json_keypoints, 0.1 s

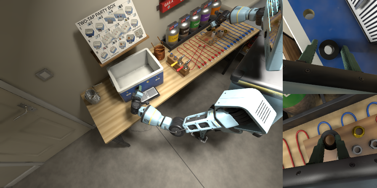R 541 -666 88, 47 -19 -86, -37 -93 0, 27. L 631 354 159, 59 -72 -37, 24 59 -77, 57. Base. Camera 151 642 1079, 41 -26 -87, -74 -65 -16
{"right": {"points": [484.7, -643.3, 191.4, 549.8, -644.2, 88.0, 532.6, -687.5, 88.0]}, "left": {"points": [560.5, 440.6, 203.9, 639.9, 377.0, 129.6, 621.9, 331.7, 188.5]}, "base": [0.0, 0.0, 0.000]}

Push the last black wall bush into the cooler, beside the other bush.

{"right": {"points": [484.5, -643.0, 191.6, 544.9, -656.1, 88.1, 537.2, -675.4, 88.2]}, "left": {"points": [559.3, 440.6, 204.0, 638.7, 376.9, 129.8, 620.6, 331.6, 188.8]}, "base": [0.0, 0.2, 0.000]}
